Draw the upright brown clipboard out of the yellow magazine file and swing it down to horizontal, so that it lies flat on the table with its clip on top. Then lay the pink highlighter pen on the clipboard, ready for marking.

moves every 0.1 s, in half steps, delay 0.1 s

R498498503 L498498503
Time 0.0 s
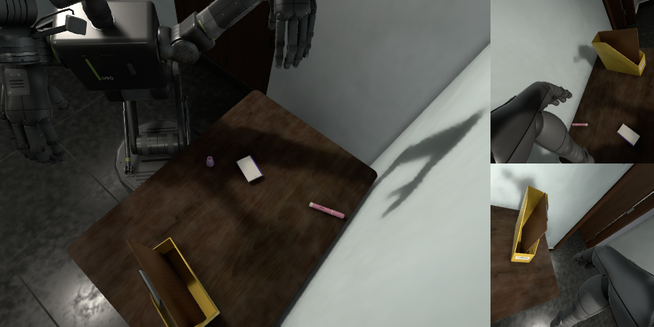C561 R417619330500600500513500401096t515488623i521606624m504606625r487607622l472604602e344605366 L522596375500600500488500599096t515512623i521394624m504394625r487393622l472396602e522603453

R496502499501502498500t500506501i500494501m500494500r500494500l500496502
R492510494505506494500t500511501i500489501m500488500r500488500l500491504e494502498
R485526484511516488500t500511501i500488501m500488500r500488500e483502500
R477540475519524484500t500512500i500488500m500488500r500488500e478512493
R468554466526534479500t500512500i500489500m500488500r500488500l501495503
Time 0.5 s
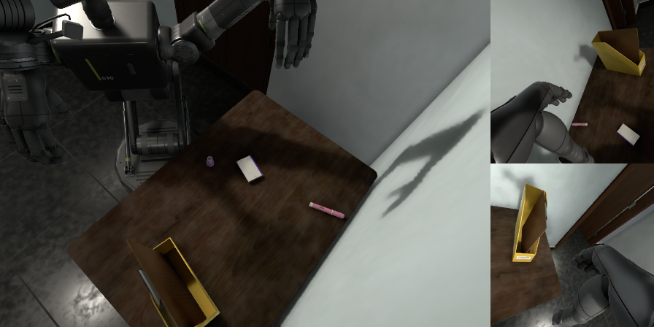C561 R417622328504600504508504400083t515498624i521595626m504596625r488596622l472597606e342606366 L522596375500600500488500599096t515512623i521394624m504394625r487393622l472396602e522603453

R465566461528540476500t500512500i500489500m500488500r500488500l501491503
R466572459529544475500t500513500i500489500m500488500r500488500l501486503
R468572463529544475500t500506500i500494500m500493500r500493500l500488501
R473570467529546475500t500508500i500496500m500498500r500495500l500492500 L498496503
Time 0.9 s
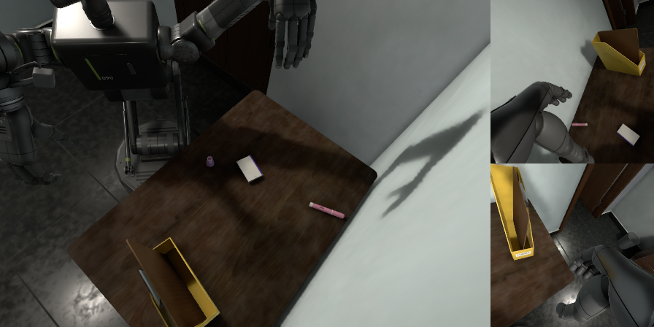C561 R411634321523595520483524404055t515512624i521581626m504582625r488582622l473587609e336614361 L522596375500600500488500599096t515512623i521394624m504394625r487393622l472396602e522603453

R479568471528546473500t500499500i500498500m500498500l499500500
R485566474527546475500t500503500i500496500m500496500r500497500l500497500
R493564477527548475500t500505499i500496499m500497499
R501558478526546472500t501517497i500491498m500495499
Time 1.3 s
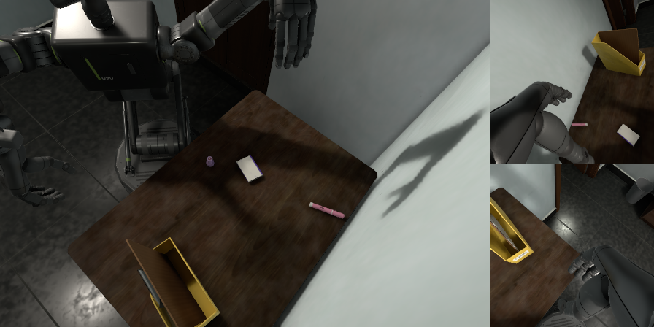C561 R408649315547584527461547421046t515516624i521577626m504577625r488577622l472580609e330624357 L522596375500600500488500599096t515512623i521394624m504394625r487393622l472396602e522603453

R507554480525546471500t500501500i500499500m500499500
R513548482525546471500t500506499i500496500m500497500
R518542486526546469500t499493502i500504501m500501501
R522538487526544469500t500495501
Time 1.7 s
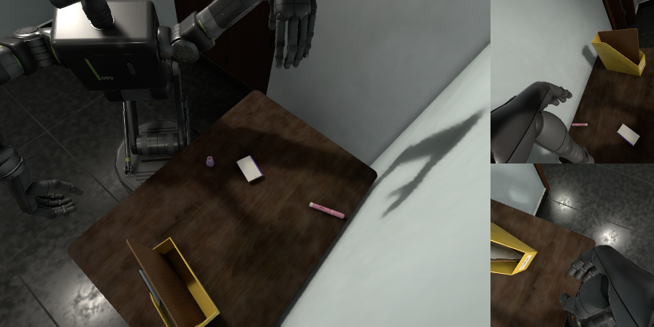C561 R411660310570568522450569447034t515524624i521572625m504574625r488575622l473577609e326634355 L522596375500600500488500599096t515512623i521394624m504394625r487393622l472396602e522603453

R527534488527544468500
R531526489527542468500i500501500
R533522490527542468500
R533516493528542466500
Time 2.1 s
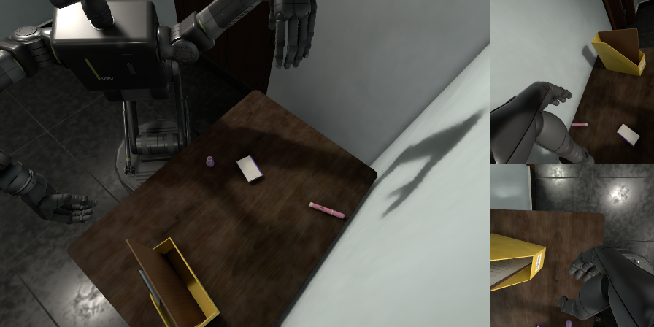C561 R417667306588547508456587478040t515520625i521574625m504574626r488575622l473577609e325643353 L522596375500600500488500599096t515512623i521394624m504394625r487393622l472396602e522603453

R535512494528540466500
R535508494531538466500
R535506494532536464500
R533502493534536465500
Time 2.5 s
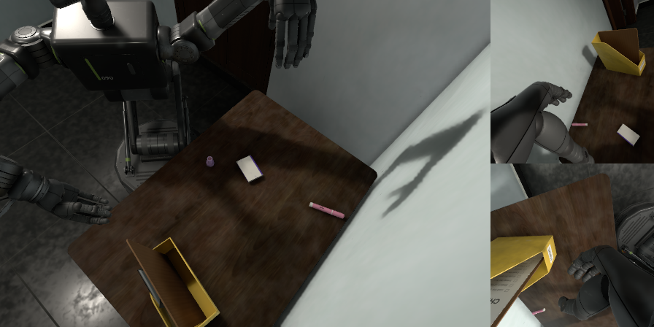C561 R425669304596525488476597508040t515519625i521574625m504574626r488575622l473577609e324650352 L522596375500600500488500599096t515512623i521394624m504394625r487393622l472396602e522603453

R530498493534536465500
R529496495537534465500
R528496496537532465500
R526494495538530463500
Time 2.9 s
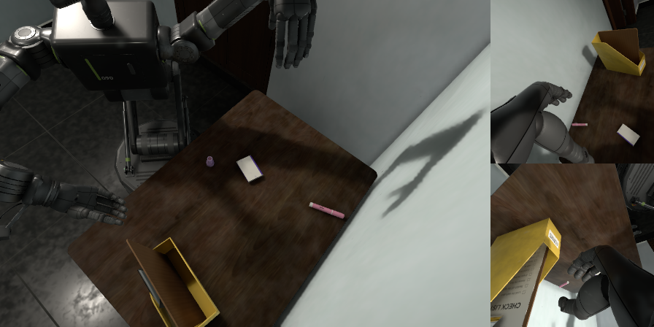C561 R432669301594507468505594535040t515519625i521574625m504574626r488575622l473577609e325657352 L522596375500600500488500599096t515512623i521394624m504394625r487393622l472396602e522603453

R524494495539528465500
R521494496539526465500
R521492496539526465500
R518492496541524466500
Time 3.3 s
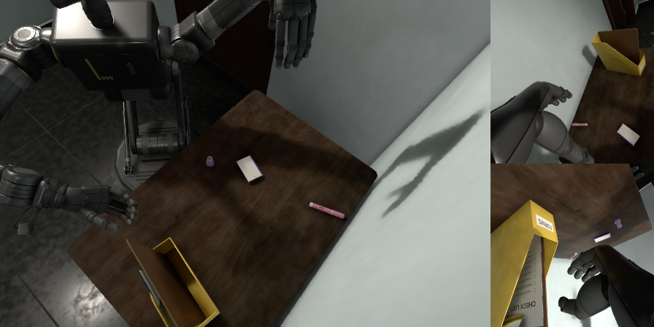C561 R438667299586497449535576555040t515519625i521574625m504574626r488575622l473577609e325663352 L522596375500600500488500599096t515512623i521394624m504394625r487393622l472396602e522603453

R515492496542522464500
R512494494542522464500
R509496494542520464500
R506496495540518467500
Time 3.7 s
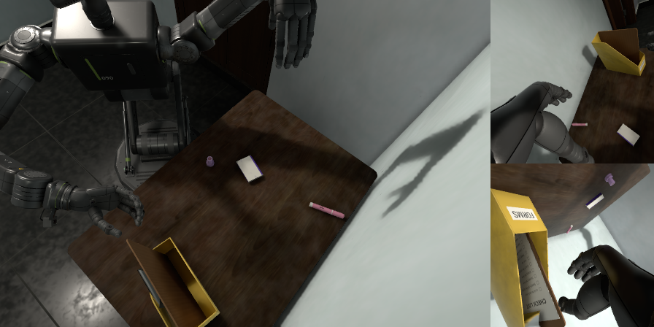C561 R441666297575495434561545565040t515519625i521574625m504574626r488575622l473577609e326669353 L522596375500600500488500599096t515512623i521394624m504394625r487393622l472396602e522603453

R505498496537516471500
R502496497528512476500
R501498498519508484500
R500496500510504490500
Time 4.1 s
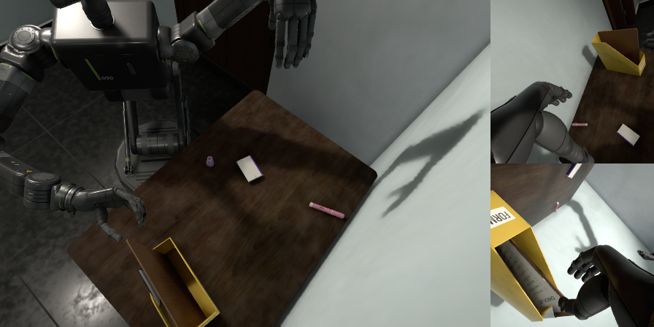C561 R442666296566499425575513565040t515519625i521574625m504574626r488575622l473577609e327673354 L522596375500600500488500599096t515512623i521394624m504394625r487393622l472396602e522603453

hold
hold
hold
hold
hold
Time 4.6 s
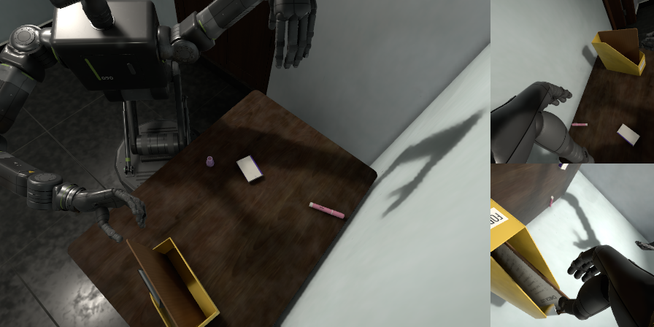C561 R442666295565500424576507564040t515519625i521574625m504574626r488575622l473577609e327674354 L522596375500600500488500599096t515512623i521394624m504394625r487393622l472396602e522603453

hold
R496496502
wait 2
R499496502t500501500m500499500r500499500
R504494495t500506500i500495500m500494500r500495500l500495500
R514492485
R526490472t500505500m500494500r500495500l500495500
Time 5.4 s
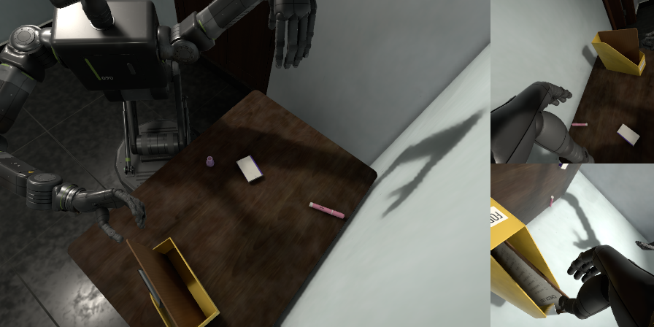C561 R443666294565500424576507564034t515522625i521572625m504571626r488572622l473575609e327674354 L522596375500600500488500599096t515512623i521394624m504394625r487393622l472396602e522603453

R536490459t500505500i500495500m500494500r500495500l500495500
R541492453t500504500m500494500r500495500l500495500
R539496452t500504500i500495500m500494500r500495500l500495500
R535496454t500505500i500495500m500494500r500495500l500495500
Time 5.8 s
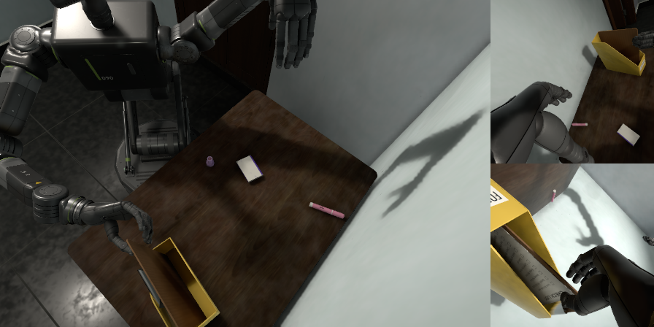C561 R451664286565500424576507565022t515528625i521566625m504564626r488566622l472568609e338675351 L522596375500600500488500599096t515512623i521394624m504394625r487393622l472396602e522603453

R533496457i500495500m500494500r500495500l500495500
R524496468t500505500i500495500m500494500r500495500l500495500
R516498479t500505500i500495500m500494500r500495500l500495500
R504498491t500505500i500495500m500494500r500494500l500495500
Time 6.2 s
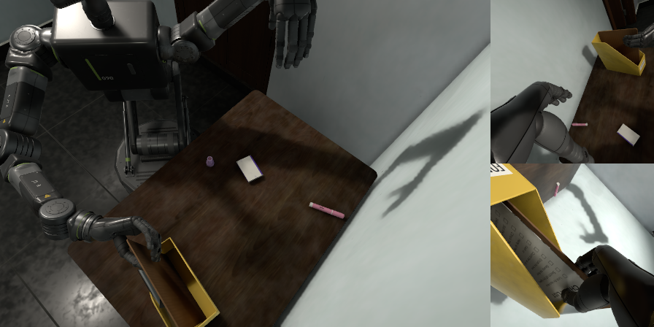C561 R457664277565500424576507565011t516533625i521560625m504557626r488560622l472562609e352674351 L522596375500600500488500599096t515512623i521394624m504394625r487393622l472396602e522603453

R500496500500500500500t499505500i500495500m500495500r500494500l500495500
Rt499505500i500495500m500496499r500494500l500495500
Ri500495500r500495500l500495500
R499498502t500506498i500497499m500497499r500494500l500493500
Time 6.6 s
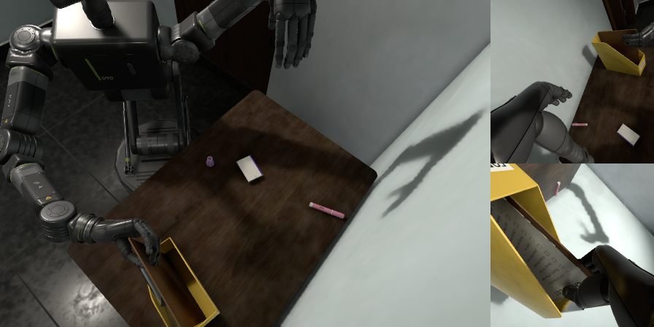C561 R458664277565500424576507565001t515537625i521555626m504552626r488553622l472556609e354673351 L522596375500600500488500599096t515512623i521394624m504394625r487393622l472396602e522603453

Rt502518493i499492496m500494497r500495500
Rt503528486i499487493m501491495
Rt504531485i499485493m501490495r501495497l501498500
Ri499484493m501490495r501494497
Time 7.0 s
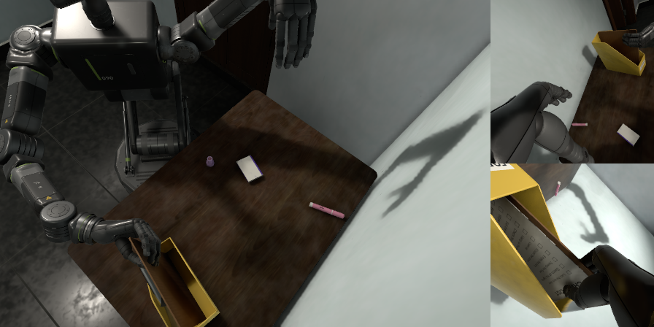C561 R458664277565500424576507565000t515540624i521554625m504551626r487549623l472550609e354673351 L522596375500600500488500599096t515512623i521394624m504394625r487393622l472396602e522603453

Rt503529486
Rr501496498
R498492503r501496498
R499482504499500502500
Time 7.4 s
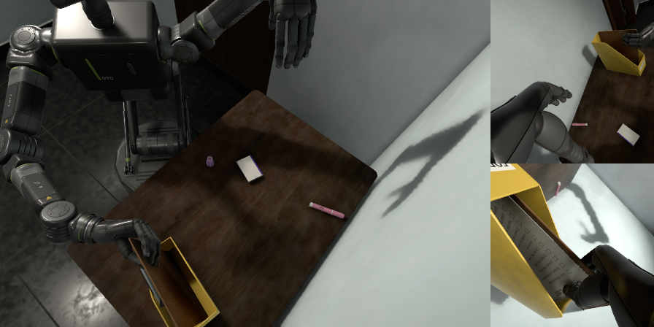C561 R458664277565500424576507565000t516540624i520554625m504551626r487548622l473549609e354673351 L522596375500600500488500599096t515512623i521394624m504394625r487393622l472396602e522603453

R501462506496500502500
R504440508495500504500
R506422509495500504500
R507410510494500505500
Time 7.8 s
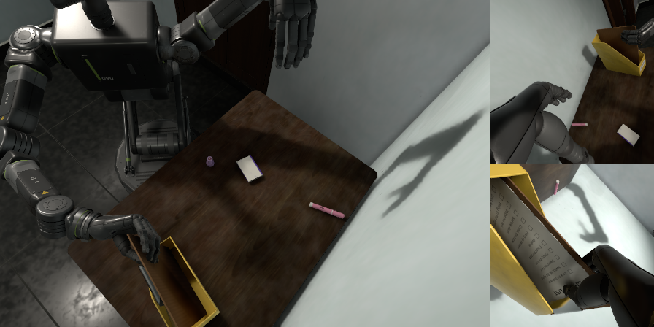C561 R459657278565500424576510565000t516540624i520554625m504551626r487548622l473549609e354669350 L522596375500600500488500599096t515512623i521394624m504394625r487393622l472396602e522603453

R509406512494500505500
R508404513494500505500
R500406520494500505500
R490412530495500504500
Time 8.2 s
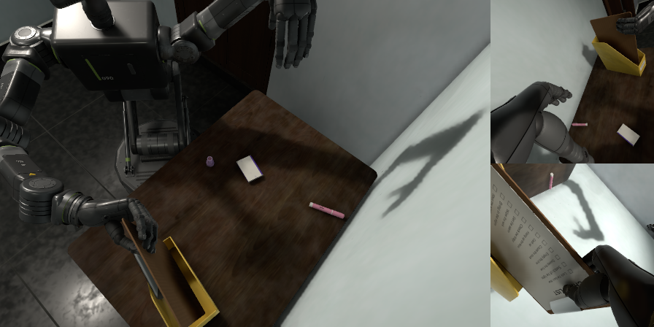C561 R461638280565499424575516564000t516540624i520554625m504551626r487547622l473549609e356655349 L522596375500600500488500599096t515512623i521394624m504394625r487393622l472396602e522603453

R475418543
R460424553
R451428561499500502500t501529486
R449430564
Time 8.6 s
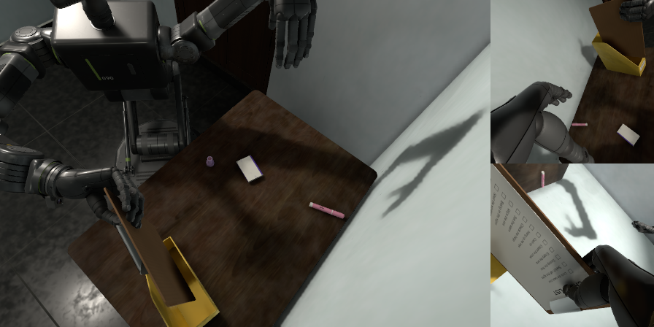C561 R456622288565499424575518564000t516540624i520554625m504551626r487547622l473549609e348644349 L522596375500600500488500599096t515512623i521394624m504394625r487393622l472396602e522603453

R448432566500500500500
R449432564
R451436561
R456442555
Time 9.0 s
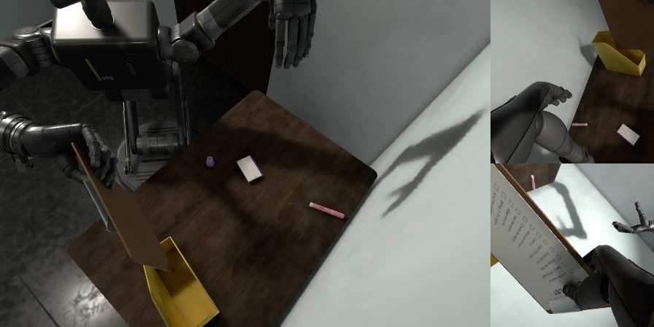C561 R445609301565499424575519563000t516540624i520554625m504551626r487547622l473549609e334633353 L522596375500600500488500599096t515512623i521394624m504394625r487393622l472396602e522603453

R465456543
R474468531
R485482516
R492490507500500500500
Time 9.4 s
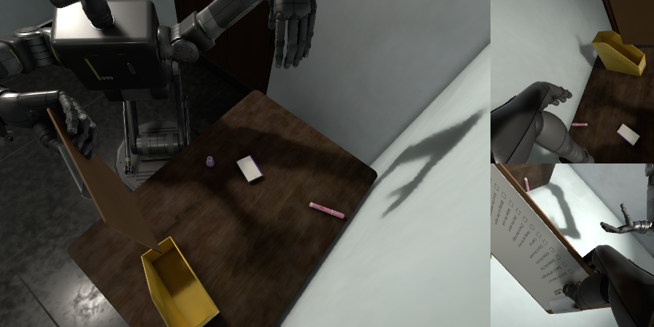C561 R439601309565500424575519564000t516540624i520554625m504551626r487547622l473549609e327627357 L522596375500600500488500599096t515512623i521394624m504394625r487393622l472396602e522603453

hold
R498496503
hold
Rt500528486i499483492m501490494
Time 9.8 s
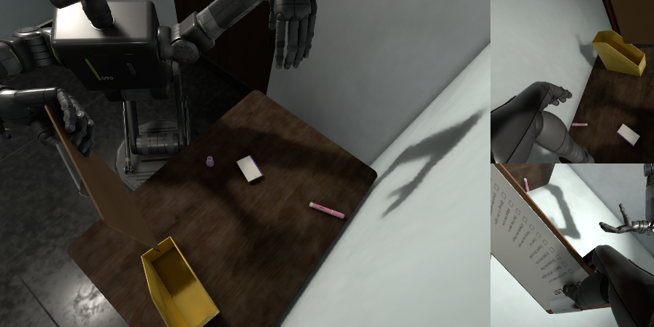C561 R439600309565500424575519564000t516540624i520554625m504551626r487547622l473549609e326627357 L522596375500600500488500599096t515512623i521394624m504394625r487393622l472396602e522603453

R498500509496496499500
R501502516493492500500
R504508528488488499500
R507512540481484498500i503481492r500499499
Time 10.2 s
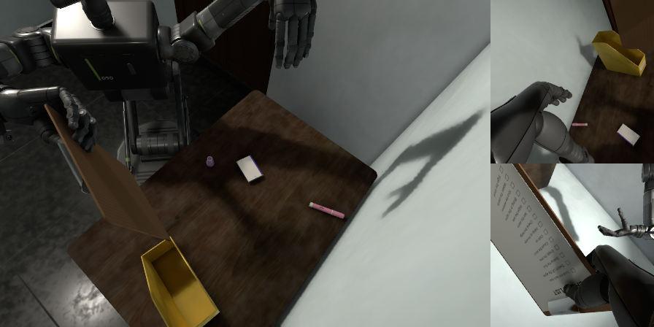C561 R439601311567498426573521566000t515541624i516555625m504550625r488546621l473549609e326628357 L522596375500600500488500599096t515512623i521394624m504394625r487393622l472396602e522603453

R510518553476478499500
R514520558474474498500
R514522561471472498500t498527487i499483492
R514522561471472498500
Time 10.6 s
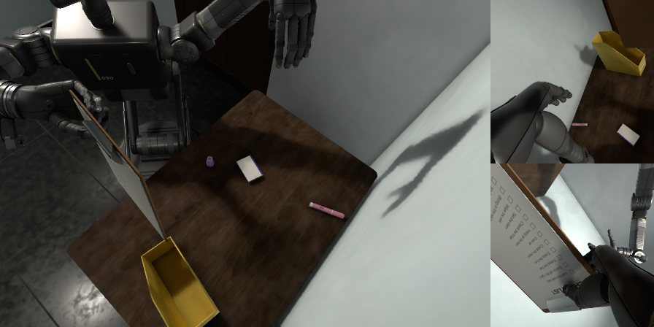C561 R442605322578486439562531572000t517540624i522554625m504551626r487548621l473549609e325635355 L522596375500600500488500599096t515512623i521394624m504394625r487393622l472396602e522603453

R514520561471472498500
R516520562471472498500t497529486i494487494r501496498
R517520560471472498500i494490495m501491495
R517522560471472498500
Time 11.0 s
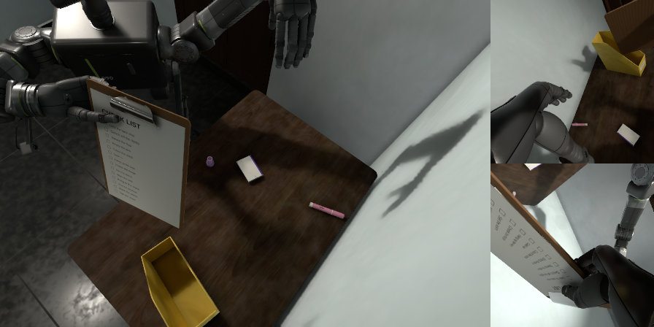C561 R446609335588475460548546575000t517539624i524552625m504550625r487548621l473549609e327645352 L522596375500600500488500599096t515512623i521394624m504394625r487393622l472396602e522603453

R515522559471472498500i497485493
R515520559471472498500
R515518559471472498500t496528486i497482492m500490495r501499500
R517518560471472498500
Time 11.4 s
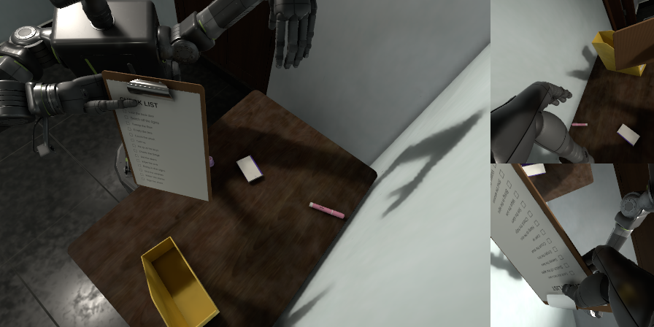C561 R450614348593468484533560572000t518540624i523555625m505550625r487546620l473549609e332653350 L522596375500600500488500599096t515512623i521394624m504394625r487393622l472396602e522603453

R517518558471474498500
R517520558473474499500
R515524554471472498500
R513530542470472500500
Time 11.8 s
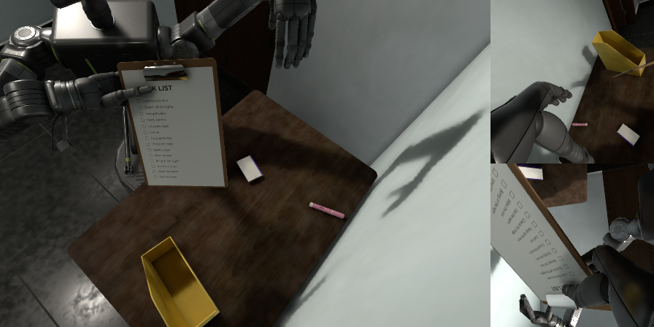C561 R454619361594467508521574564000t517540624i525554625m503550625r488547621l473549609e339657349 L522596375500600500488500599096t515512623i521394624m504394625r487393622l472396602e522603453

R509542524470474500500
R504552505470476500500
R496566485470476500500
R495574471469476501500
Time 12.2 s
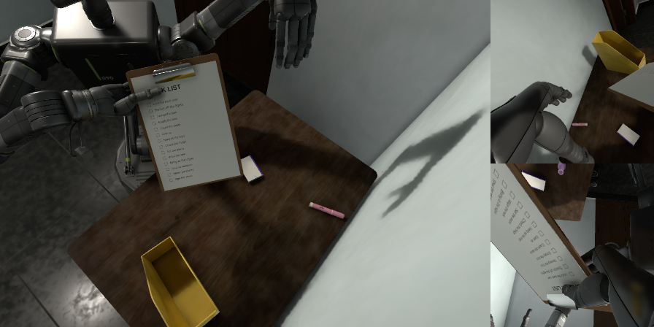C561 R456629365590471532510586550000t517540624i525554625m503550625r488547621l473549609e345661349 L522596375500600500488500599096t515512623i521394624m504394625r487393622l472396602e522603453

R494578465469476501500
R495578466467476500500
R495578466467476500500t495529486i495482492m502490494
R494578465467476500500
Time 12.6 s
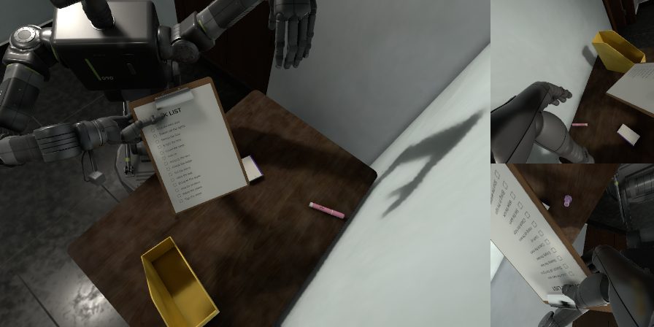C561 R455646359583481553502595531000t518540624i525554625m503549625r488546621l473549609e348666349 L522596375500600500488500599096t515512623i521394624m504394625r487393622l472396602e522603453

R494578465469476501500
R494578468469476501500
R495578466467476500500t495527486i501479490r500499499
R495576466468476499500
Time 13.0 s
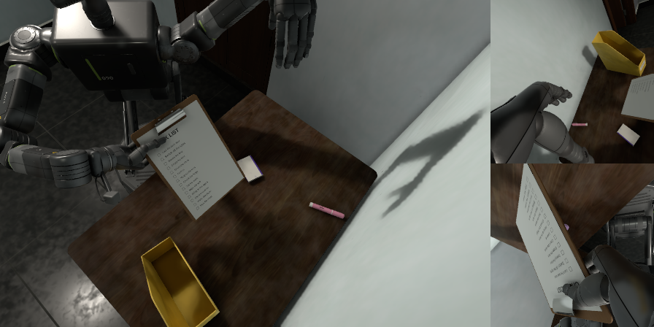C561 R453663352572495569497599510000t517541624i518557626m502547624r488545620l473549609e353669350 L522596375500600500488500599096t515512623i521394624m504394625r487393622l472396602e522603453

R494576468468476499500
R494576468467476500500t492528485m502493496
R496576469469476501500
R496574469469476501500
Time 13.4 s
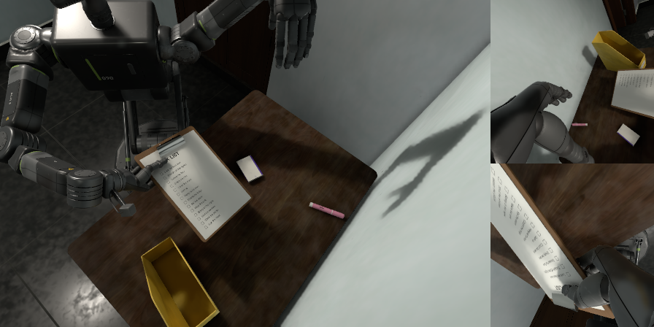C561 R452680345559512580497599487000t518539624i524554625m502548624r488544619l473549609e358669350 L522596375500600500488500599096t515512623i521394624m504394625r487393622l472396602e522603453

R496576469470478500500
R493578470472480501500
R490580470473484502500
R487578470478490503500
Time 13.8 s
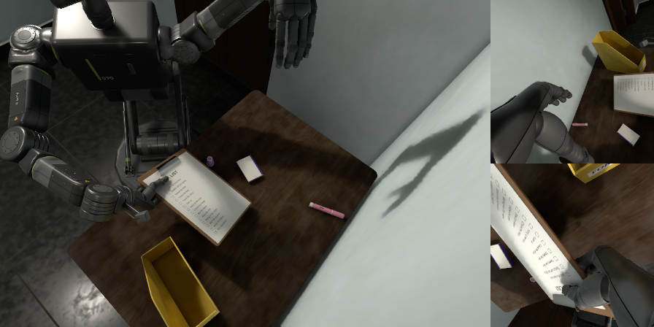C561 R451698339546529584500595468000t517539624i524554625m502548624r488544619l473549609e363670351 L522596375500600500488500599096t515512623i521394624m504394625r487393622l472396602e522603453

R488570473482494504500
R487560478486498505500
R489540484490500503500
R490524490493502502500m503490495r501497499
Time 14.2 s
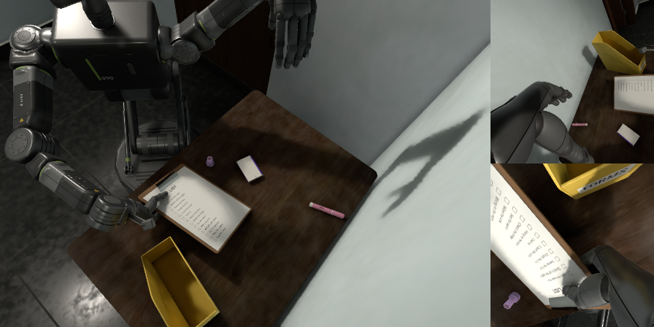C561 R449712333541540582498590457000t516539624i524553625m502549625r488546621l473549609e365673352 L522596375500600500488500599096t515512623i521394624m504394625r487393622l472396602e522603453

R495508494
Rt493529486m503489494r501495498
hold
Ri495482491m502491495r501495497
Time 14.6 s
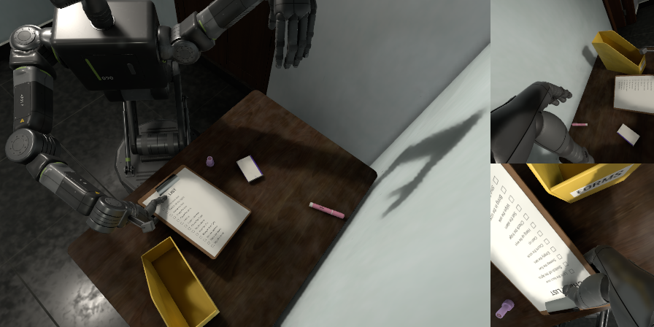C561 R448715332541542581498589455000t517539624i524553625m505549625r488547621l473549609e365674352 L522596375500600500488500599096t515512623i521394624m504394625r487393622l472396602e522603453

Rm498497498r501494497
R498500503
R498504503m499495497
R499508502i495481491m501492496r501493496
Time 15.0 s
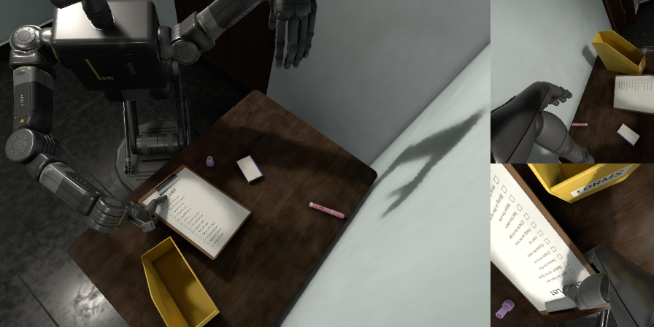C561 R448715332541542581497589455000t516539624i524553625m504550625r488547621l473549609e364674352 L522596375500600500488500599096t515512623i521394624m504394625r487393622l472396602e522603453

R497510500
R499510502
R499510502i498483492m500493497r503491495
R499510502499500502500
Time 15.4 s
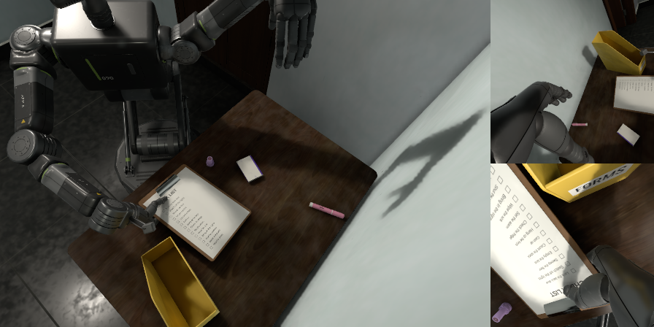C561 R448717332542542581498589455000t515539624i521553625m505551626r486547621l473549609e365675352 L522596375500600500488500599096t515512623i521394624m504394625r487393622l472396602e522603453

R496510502
R496510502
R499510502i500484493
R499514502
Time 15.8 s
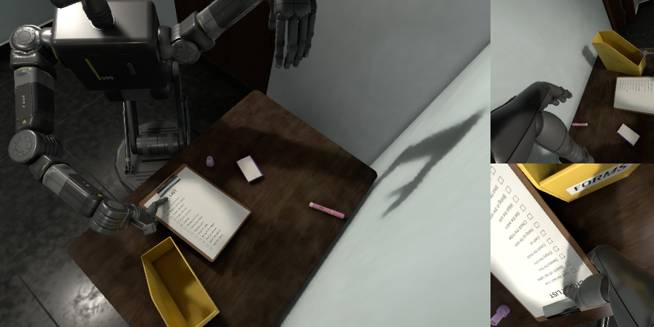C561 R448719332542541581498589455000t515539624i520553625m505550626r488547621l473549609e365676353 L522596375500600500488500599096t515512623i521394624m504394625r487393622l472396602e522603453

R499518502
R499496502i493482490m500497497
R498494503500500500500t503533484i493488494m500494495r500498499
R499496502
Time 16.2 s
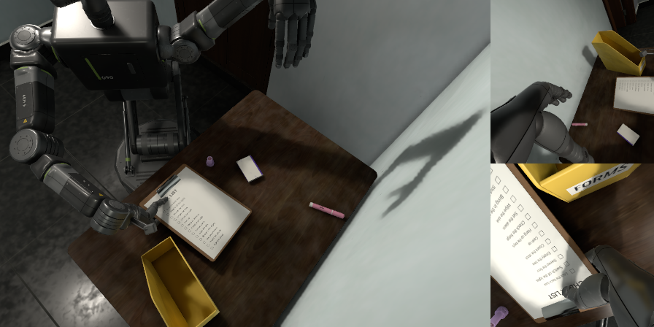C561 R448719332541542581497589455000t516537625i525552625m505549626r488546621l473549609e366676353 L522596375500600500488500599096t515512623i521394624m504394625r487393622l472396602e522603453

hold
Rt502530486i498485493m500491494r501495497
hold
R498498503t501516495i498492497m500495498r501497499
